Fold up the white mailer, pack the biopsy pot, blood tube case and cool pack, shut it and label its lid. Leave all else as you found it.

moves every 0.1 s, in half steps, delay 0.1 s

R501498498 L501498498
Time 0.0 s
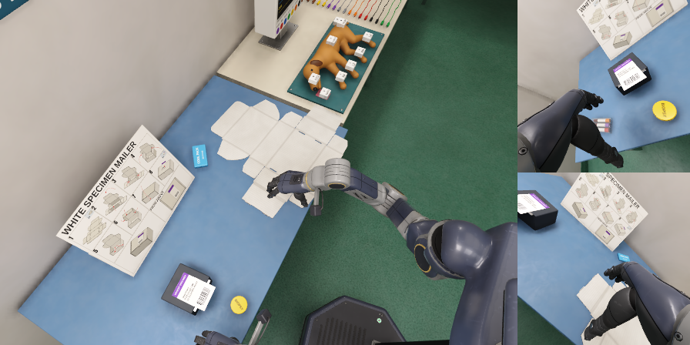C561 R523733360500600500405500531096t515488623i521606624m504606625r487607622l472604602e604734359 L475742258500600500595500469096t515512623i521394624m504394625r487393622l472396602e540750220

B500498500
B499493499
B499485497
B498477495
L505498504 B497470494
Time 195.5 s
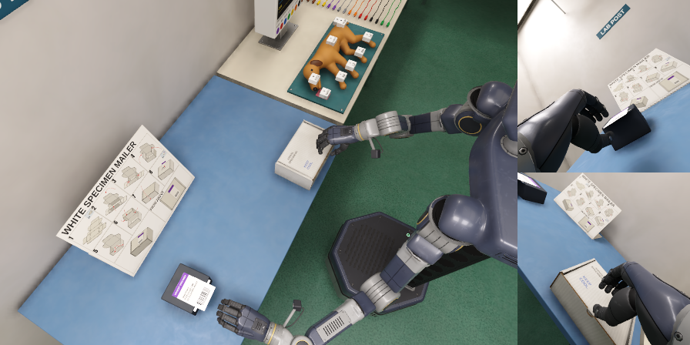C561 R562745413475597503404475511030t515525624i521570625m504569625r487570621l472572609e642755449 L476758282423553534549585478028t515475624i521432625m503432625r487431622l473429609e593759293

hold
hold
hold
L480504512
L459510521
L450510526
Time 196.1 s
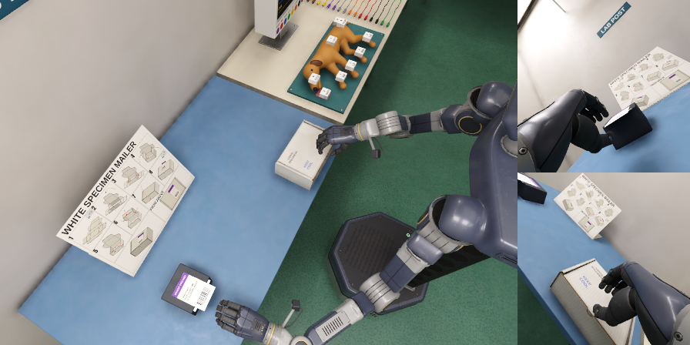C561 R562745413475597503404475511030t515525624i521570625m504569625r487570621l472572609e642755449 L474758283423554533549584478028t515475624i521432625m503432625r487431622l473429609e592759293

L448506525
L454502522
L465500518
L483498512
hold
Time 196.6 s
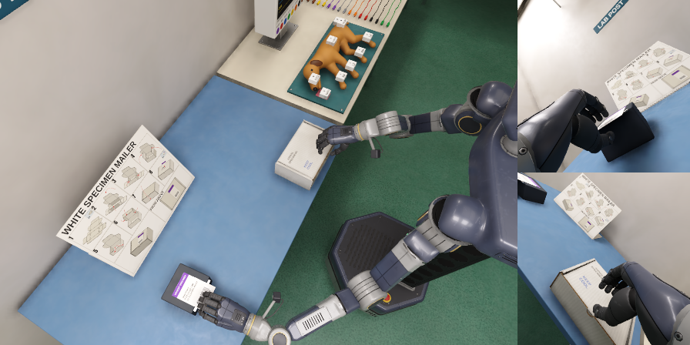C561 R562745413475597503404475511030t515525624i521570625m504569625r487570621l472572609e642755449 L460760289423554534549584478028t515475624i521432625m503432625r487431622l473429609e581754294

hold
L503498500
hold
Lt500496500i500504500m500503500r500504500l500504500
Lt500495500i500505500m501504500r500505500l500505500
Lm500504500r500505500
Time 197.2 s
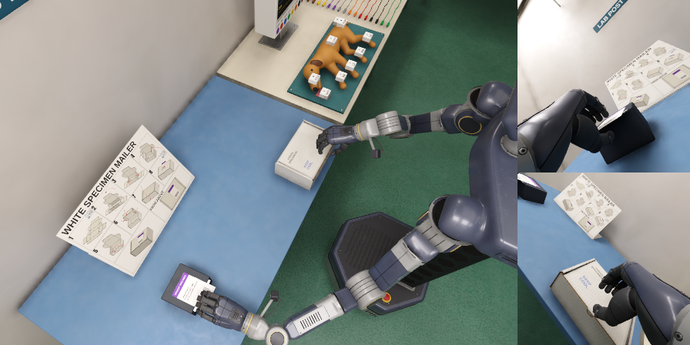C561 R562745413475597503404475511030t515525624i521570625m504569625r487570621l472572609e642755449 L460760289423554533549584478025t515473624i521434625m504433625r487433622l473431609e581753294

Lt500496500i500505500m500504500r500505500l500505500
Lt500496500i500505500m500504500r500505500l500505500
Li500505500m500504500r500505500l500505500
Lt500496500i500505500m500504500r500505500l500505500
Lt500496500i500505500m500504500r500505500l500505500
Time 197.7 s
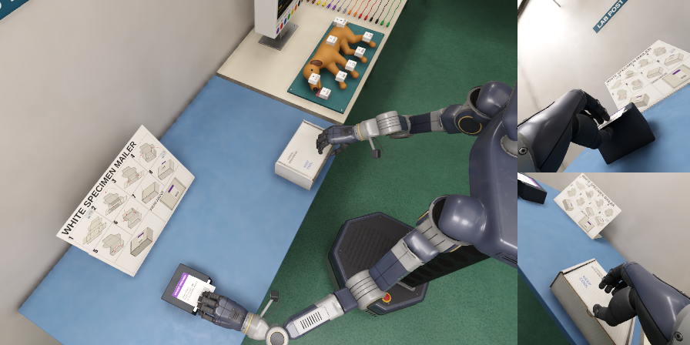C561 R562745413475597503404475511030t515525624i521570625m504569625r487570621l472572609e642755449 L460760289423554533549584478012t515467624i521441625m504439625r487441622l473439609e581753294

Lt500496500i500505500m500504500r500505500l500505500
Lt500496500i500501499m500504500r500505500l500505500
Lt500496500i500500499m500504500r500504500l500504500
Lt500495500m500505500
Lt500497500m500501500l500502500
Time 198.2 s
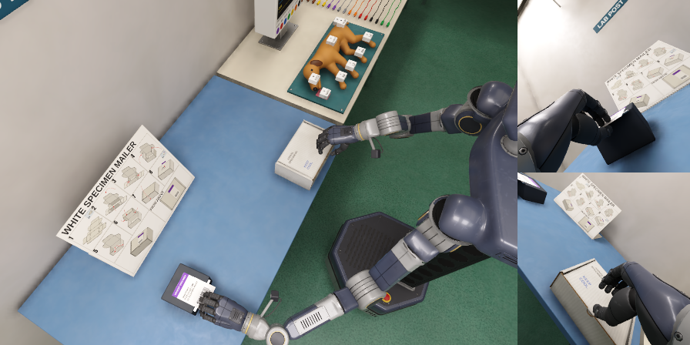C561 R562745413475597503404475511030t515525624i521570625m504569625r487570621l472572609e642755449 L460760289422553533549584478004t515463625i521444625m504444626r487447622l473446609e581753294

Lt500495498i500502500m500501499
Lt501490496i500504499m501503498r501503499
Lt501488495i500506498m501504498
hold
Lt500491497m500505498r500504498
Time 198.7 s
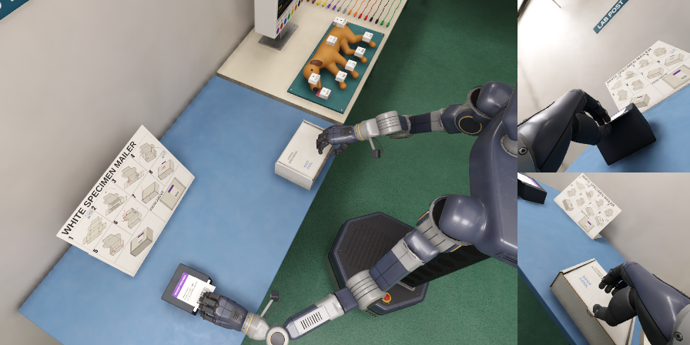C561 R562745413475597503404475511030t515525624i521570625m504569625r487570621l472572609e642755449 L460760289422553533549585478000t516459623i521445625m504444625r488447622l473448609e581753294

hold
hold
R517496524500496500500 L500490503e502498491
R531492551500494500500 L499476502t501492497
R543486571498492499500 L499466502
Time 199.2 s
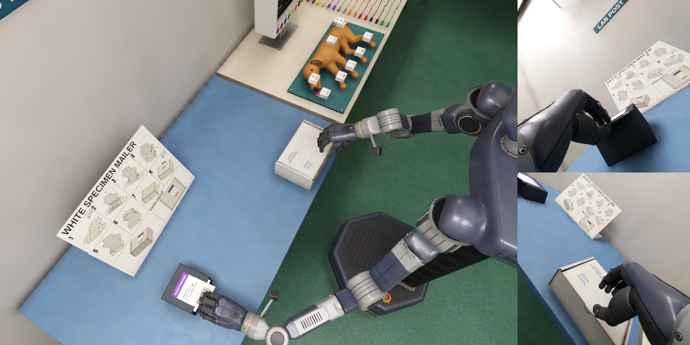C561 R565744418475597502404475509030t515525624i521570625m504569625r487570621l472572609e646757450 L459758290423554533549584478000t515459623i521446624m504446625r487448622l473448609e581753293

R551484583500490497500e556506523 L499460502m500502499
R554484588500490497500e556502523 L500454503t501493498i500504499r501500500
R554486588500490497500e552500519 L500448503
R553486587500490497500e547498518 L502440501t501494498i499505498m500503498
R551486589501490496500 L506436502
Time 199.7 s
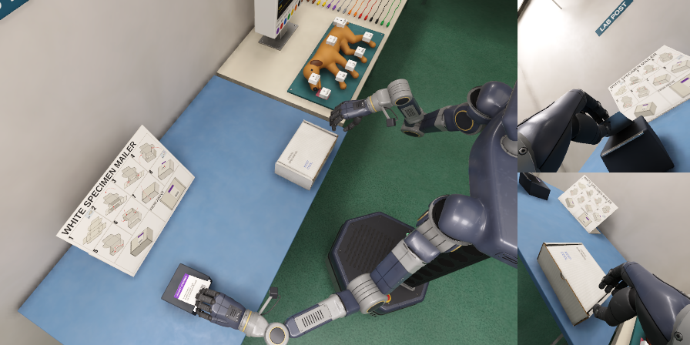C561 R578741439477597500403477501030t515525624i521570625m504569625r487570621l472572609e659758454 L458747290423554533549584478000t516458623i521446625m504446625r488450621l473448609e581752291

R551484589501490496500 L518434512
R552484584500490497500 L530436530500498500500
R545488571501492498500 L547458556500494500500
R534492554501494498500 L559482582500492500500e558542524
R517496530 L563494593500494500500e560542531
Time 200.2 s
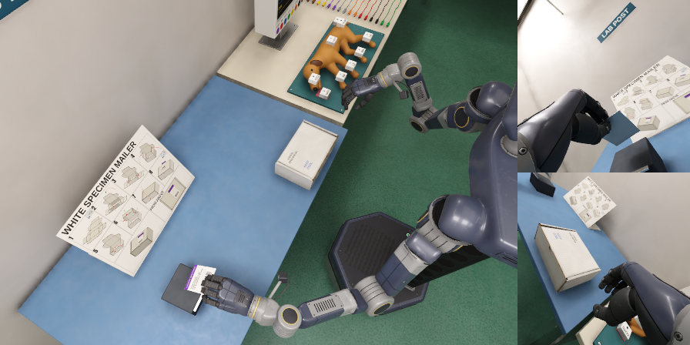C561 R591737461479598499403479492030t515525624i521570625m504569625r487570621l472572609e669756459 L466733299422554531550584480000t515458623i520446625m504447624r488450621l473448609e586754290

R505498509 L563494593500494500500
R501498498500500500500 L562494592501494498500
L562492592501494498500
L564492592500492500500
L564494592500492500500
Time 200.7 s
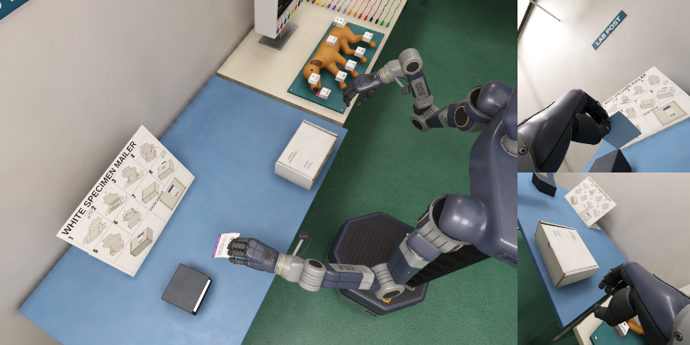C561 R592737463480598498402480491030t515525624i521570625m504569625r487570621l472572609e670755460 L483732325420555526552584483000t515458623i520446625m504447624r488450621l473448609e601765302

L563494590498494499500
L561496589500494497500
R501500498 L561496589500492497500
L561496589498492499500
L561496589498492499500i500506498r499499500l500501500
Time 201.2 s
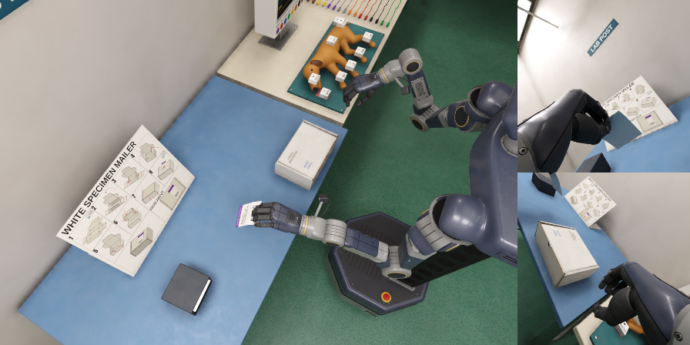C561 R592737463480598498402480491030t515525624i521570625m504569625r487570621l472572609e670755460 L502730353419556519555583487000t515458623i520446625m504447624r488450621l473448609e617770320

L560496588498492499500
L560494588498492499500
L561494589501492498500
L560494588501492498500
L560494588500492500500e434496505
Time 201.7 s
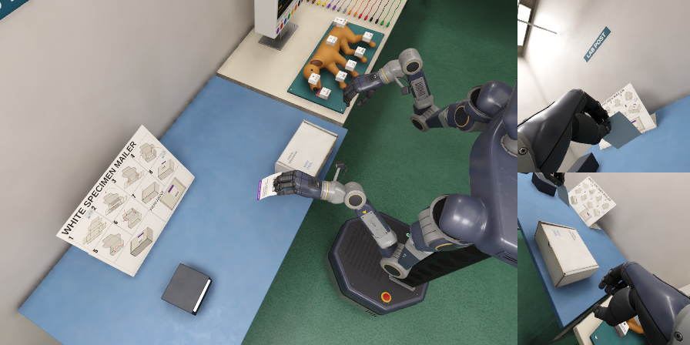C561 R592737463480598498403480491030t515525624i521570625m504569625r487570621l472572609e670755460 L518730375419557514557582491000t515458623i521446625m504447624r487449621l473449609e617770320

L561492589500492500500
L560494588498492499500
L561496589500492497500
L563496588500492497500
L563494588498492499500
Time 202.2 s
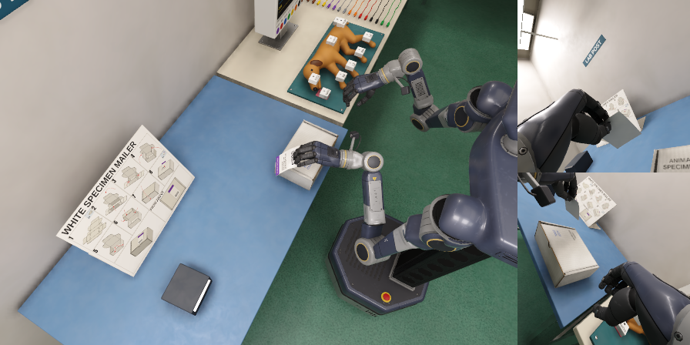C561 R592737463480598498402480491030t515525624i521570625m504569625r487570621l472572609e670755460 L534728400419558508558582495000t515458623i521446625m504447624r487449621l473449609e596767328

L560494585500494497500
R501498498 L551494573500494497500
L539496553
L522498526
L506500505501500498500t500495498i500506497m500502499
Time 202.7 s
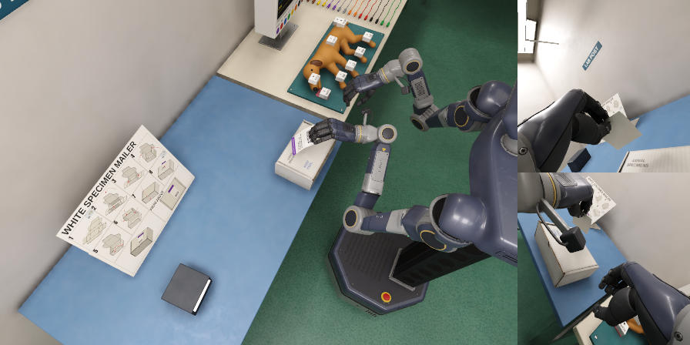C561 R592737464480598498403480491030t515525624i521570625m504569625r487570621l472572609e670755460 L548727420419559503559581497000t515458623i521446625m504447624r487449621l473449609e587758351

L500500497
L500498497500500500500
hold
hold
L501500496
R501498496 L499500494
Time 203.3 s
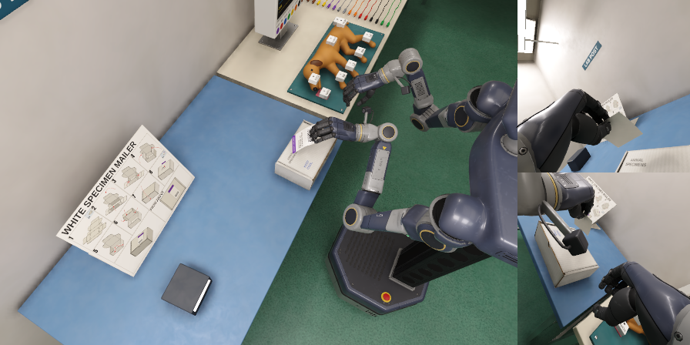C561 R592737464480598498403479491030t515525624i521570625m504569625r487570621l472572609e670755460 L548727420419559503559581498000t515458623i521447624m504447624r487449621l473449609e587757352

hold
hold
hold
B500503497
B500510487
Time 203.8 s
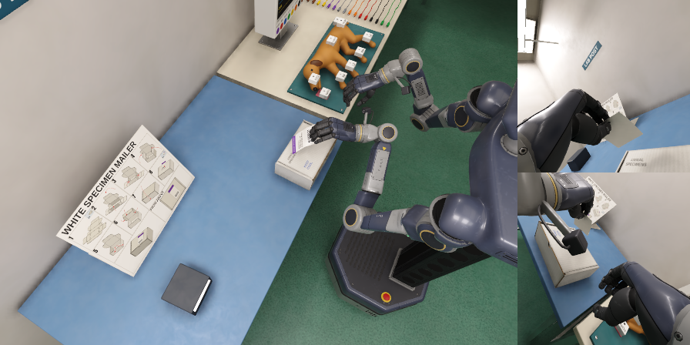C561 R592737463480598498403479491030t515525624i521570625m504569625r487570621l472572609e670755460 L548727420419559503559581497000t515458623i521447624m504447624r487449621l473449609e587757352

B499520472
B499531458
B499540447
B500546438
B500550432
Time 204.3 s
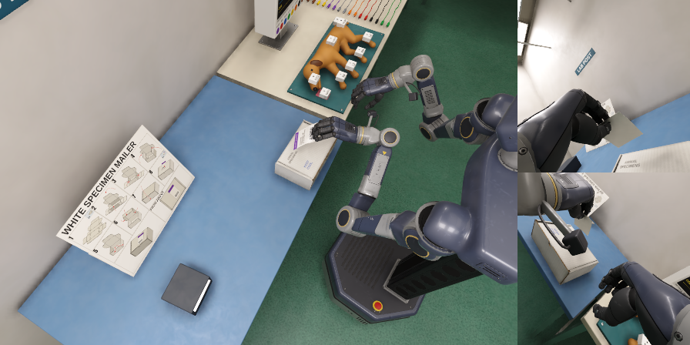C561 R600737459479598501402479506030t515525624i521570625m504569625r487570621l472572609e675755447 L550727422421559515558581489000t515458623i521447624m504447624r487449621l473449609e580757349

B500552429
B500551430
B501548434
B500544440
B500537449
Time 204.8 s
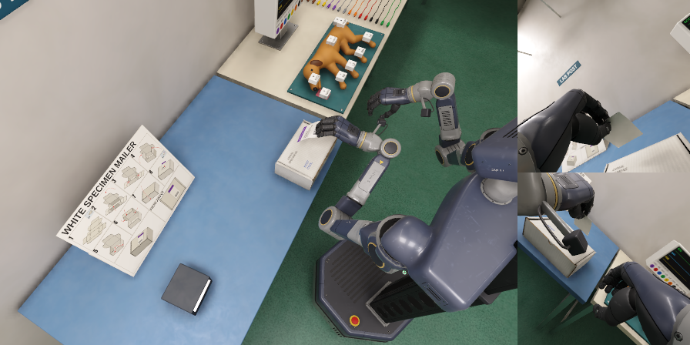C561 R613737449480598506407479531030t515525624i521570625m504569625r487570621l472572609e683755417 L555727426427559535553581474000t515458623i521447624m504447624r487449621l473449609e565757348

B499528461
B499518475
B500508490
hold
hold
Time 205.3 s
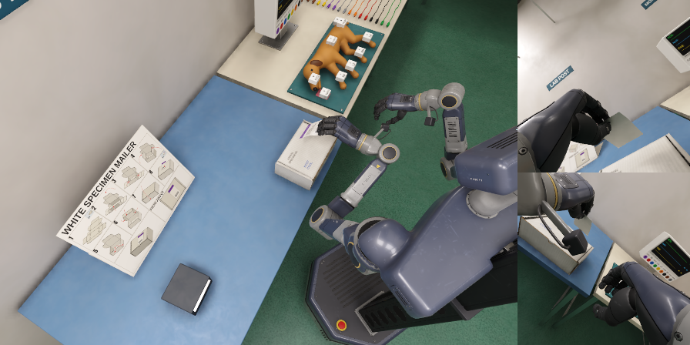C561 R617737444481598508411480540030t515525624i521570625m504569625r487570621l472572609e683755403 L557727428431559542550581469000t515458623i521447624m504447624r487449621l473449609e558757349

hold
hold
Lt501494499i499506498m501503499
R498498496
hold
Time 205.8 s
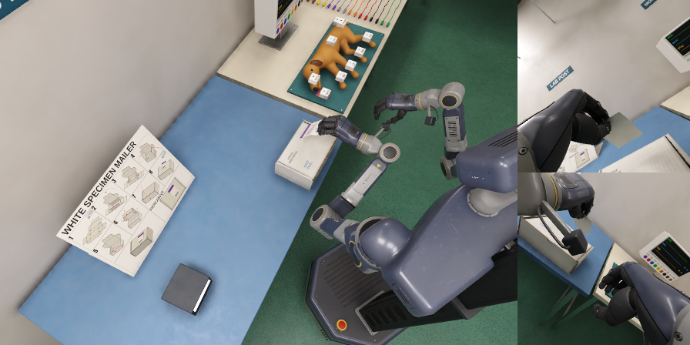C561 R617737444481598508411479540030t515525624i521570625m504569625r487570621l472572609e683755403 L557727428431559542550581469000t515458623i521447624m504447625r487449621l473449609e558757349

hold
hold
R479504501497488495500 L486518499
R455510504495474491500 L473536498499498502500
R430510510493462489500 L469546500499496502500
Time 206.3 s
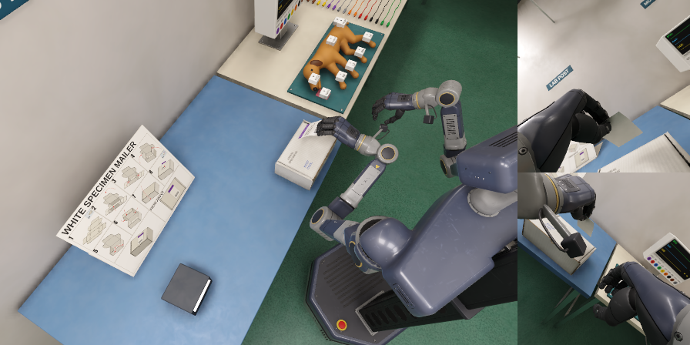C561 R614738444483598505408483535030t515525624i521570625m504569625r487570621l472572609e683754405 L556730428431559542550581469000t515458624i520447624m505447625r487449621l473449609e558758348

R412504516492456491500 L473546501499498502500
R404498522494456492500 L487538497499498502500
R404494525496456492500 L502530491
R408496528499454492500 L515526489502500501500
R408498528499450492500 L517524486502500504500
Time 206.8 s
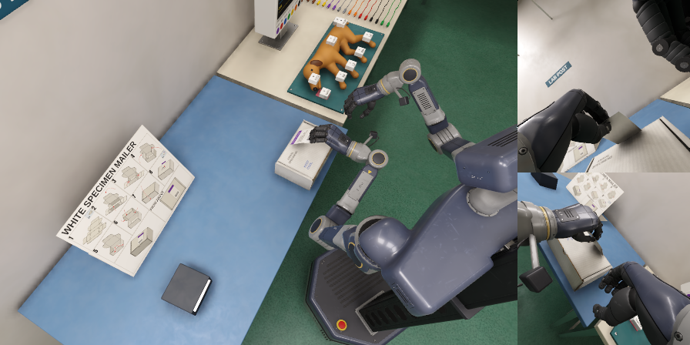C561 R590738450493600494400493495030t515525624i521570625m504569625r487570621l472572609e670740422 L552741428429558540549581469000t515458624i520447624m505447625r487449621l473449609e557762341

R407502522501448493500 L517524486502500504500
R406506514505448494500 L516526487502500504500
R404506504508450499500 L515526489503500505500
R406504498509452502500 L515526489505500507500
R423504493509462502500 L515526489505500507500
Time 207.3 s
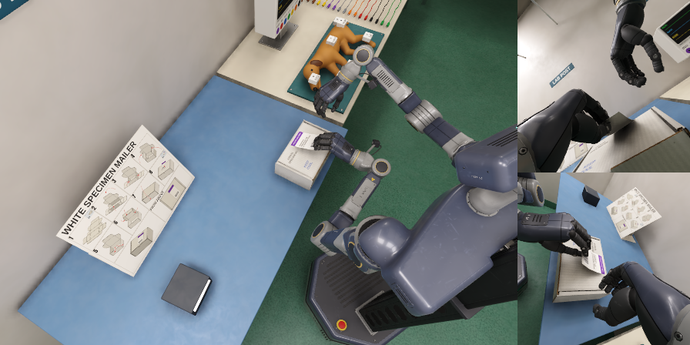C561 R564740455501600496414499448030t515525624i521570625m504569625r487570621l472572609e643719431 L556748425427554541546584471000t515458624i520447624m505447625r487449621l473449609e559764337

R442502489507472504500 L513524490505500507500
R461508478505486504500 L509514495
R470516460
R469528443e496532492 L501498498
R462532430
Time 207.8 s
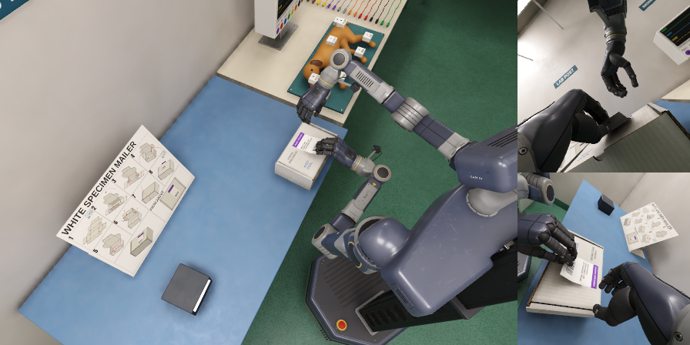C561 R550743449500600500425500434030t515525624i521570625m504569625r487570621l472572609e628711427 L559752424425550543542587473000t515458624i520447624m505447625r487449621l473449609e560765335

R460536429
R465538438
R480538461
R493538484
R499532494
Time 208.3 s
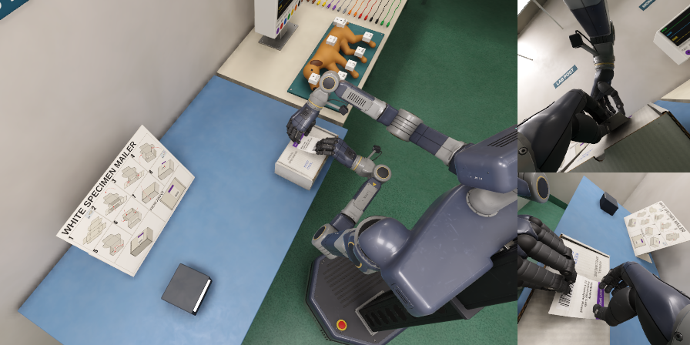C561 R541754434500600500424500434030t515525624i521570625m504570625r487570621l472572609e626722423 L559752424425550543542587473000t515458624i520447624m505447625r487449621l473449609e560765335

R501526498
R503522500
R503522500 Lt502493497m500504498
Rt500503500i500499500
Rt500508499i500497500m500499500
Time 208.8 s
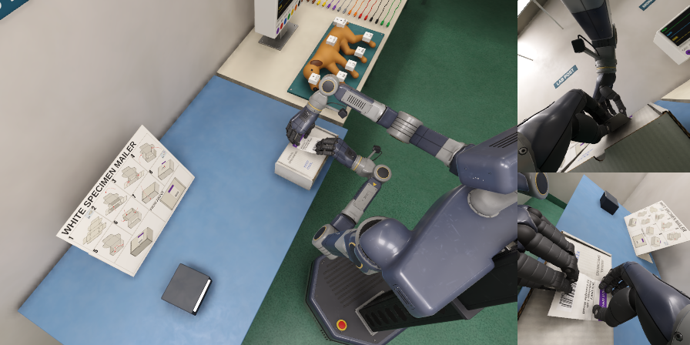C561 R541755434499600500425499434031t515523624i521569625m504569625r487570621l472572609e626722423 L559752424425550543542587473000t516459624i520447624m505447624r487449621l473449609e560765335

Rt501513498i500494499m500498500 Lt501494498i500505498m500502499
L500496500t500498500i500501500m500501500
Rm500498500 L497494500t500501500i500499500m500499500r500499500l500499500
Rt500502500i500498500 L497494500t500502500i500498500m500497500r500497500l500497500
Rt499497501i500500501m500502501 L496494502498500499500t500504500i500496500m500496500r500496500l500496500
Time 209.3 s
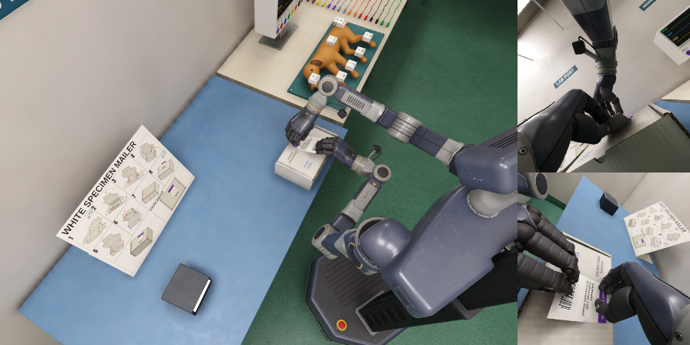C561 R541756433498600499425498434016t516535622i521566624m504566624r487570621l472572609e626722422 L558751424425550543542587473000t516460624i520447625m504447625r487449621l473448609e560765335

Rt499494501i500501501 L499492502494500492500t500505500i500495500m500495500r500495500l500495500
Rt499493501 L500492500490500484500t499514500i500487500m500488500r500488500l499485500
Ri500502501 L500492500488500480500t499517500i500488501m500488501l500485500
Rt499494502m500503501 L500490500488500477500t499515500r500489501l500489500
L505488497488500480500t498510499r500493501l500494500
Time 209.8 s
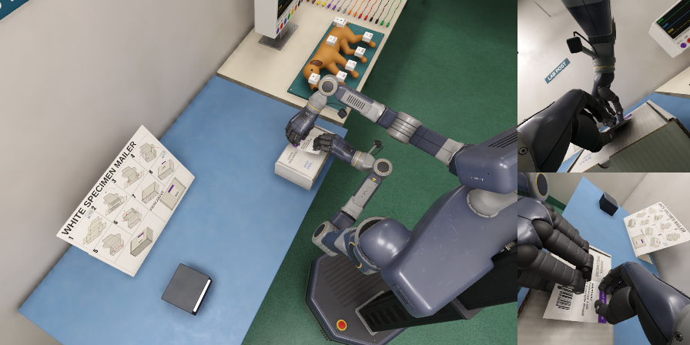C561 R541755433498600499425498434019t516532623i521566624m504566624r487570621l472572609e626723422 L557750424431562538553578467027t516475624i520433625m504433625r487436621l473432609e560764337

Rt499494502i500503501 L512488495490502484500
L518490491490502484500t498505499
L519492492491500482500t498503500
L518492491491500482500t498502500
L514494493491500485500t500497501i500499500
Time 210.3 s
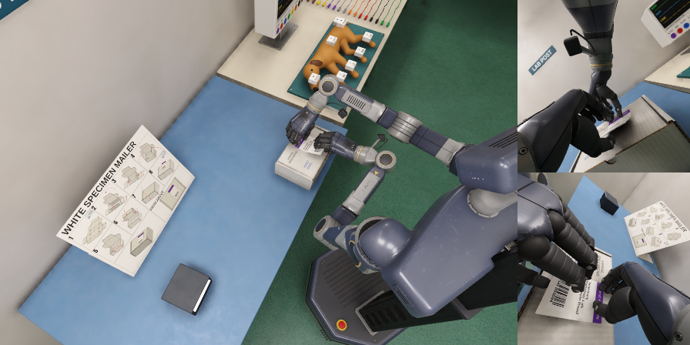C561 R541755434499600500425499434021t518531624i521566625m504568625r487570621l472572609e626722423 L560748423443576532564565460036t514482624i520432625m504431626r487430622l473428609e561762342

L511490493495500491500t501494501
L512484492
Rt497495501 L512480492498500499500e512496510
L511480493e515498507
L507488495
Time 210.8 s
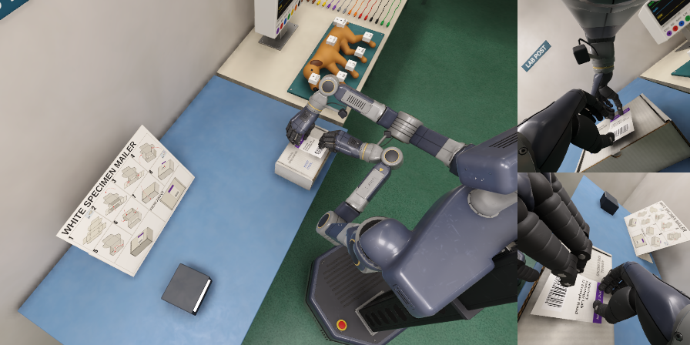C561 R541755434499600500425499434021t518531623i521566625m504568625r487570621l472572609e626722422 L564745420448580529568560458030t515476625i521431625m504431626r487430622l473428609e563761345

hold
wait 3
L500502500
L500502503
hold
hold
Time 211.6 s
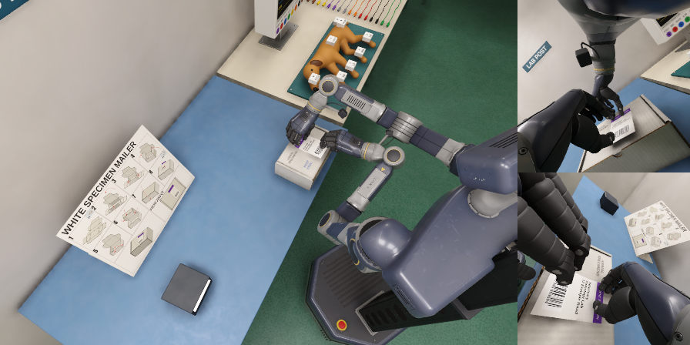C561 R541755434499600500425499434021t518530623i521566625m504568625r487570621l472572609e626722422 L565744420447580529568560458030t515476625i521431625m504431626r487430622l473428609e564760346

hold
L489498485t500508500i500492500m500491500r500492500l500492500e504510483
L479496469t500516500i500484500m500483500r500483500l500484500e508520465
L467496455t500521500i500479500m500481500r500482501l500482499
L458496450497502497500m500485500r500485500
L451500459490504487500l500495498
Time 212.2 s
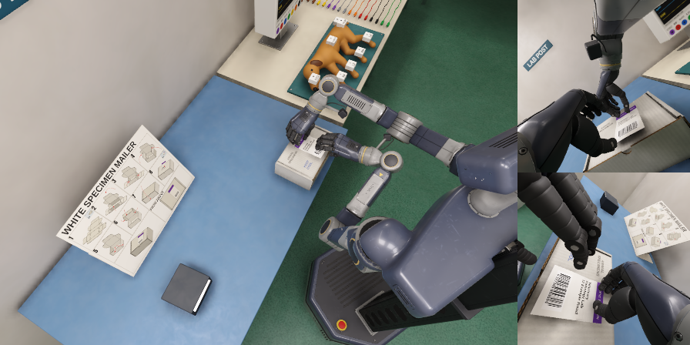C561 R541755434499600500424499434021t518530623i521566625m504568625r487570621l472572609e626722422 L561743415448580529568560458059t515490625i521416626m504416626r487415622l472412609e565764339

L446504474485504475500r500496499l500497499
L448508488481506469500
L452512499478508467500
L453512503478508467500
L455512502478508467500
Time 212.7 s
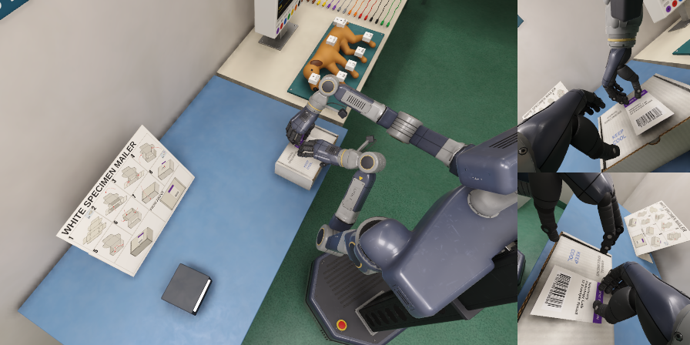C561 R541755434499600500424499434021t518530623i521566625m504568625r487570621l472572609e626722422 L548745408469593518577536447075t515498625i521408626m504408626r487407621l472406607e562764337

L456512503480508468500
L459514503481506469500
L470524502485504477500
L482534500492504488500
R504516501 L492534501497502495500
